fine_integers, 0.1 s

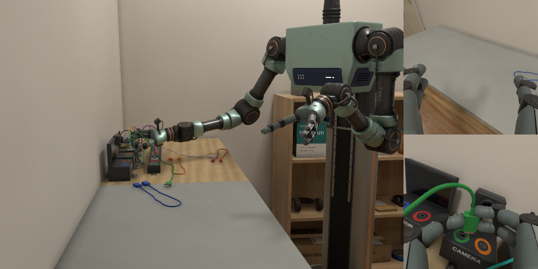R 656 -506 917, 96 -25 -10, -20 -91 35, 12, tips 0 -16 129, 12 12 129, -12 14 130. L 532 235 1035, 91 0 -41, 0 -100 0, 126, tips 0 75 145, 12 -74 147, -12 -74 147. Base. Camera 1351 1014 1228, -56 -81 -17, -82 57 -1
65551,-50611,91682,20718,1092,17796,1175,0,-1565,12909,1152,1202,12920,-1151,1438,13049,53193,23510,103512,26408,32,17011,12610,0,7512,14545,1151,-7406,14654,-1152,-7406,14654,0,0,0

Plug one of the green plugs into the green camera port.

66882,-51381,90500,20398,-2278,17547,0,0,523,11408,1152,-219,12074,-1152,-501,11995,53211,23539,103486,26386,47,17005,12610,0,7515,14544,1151,-7410,14652,-1151,-7410,14652,6,-24,5
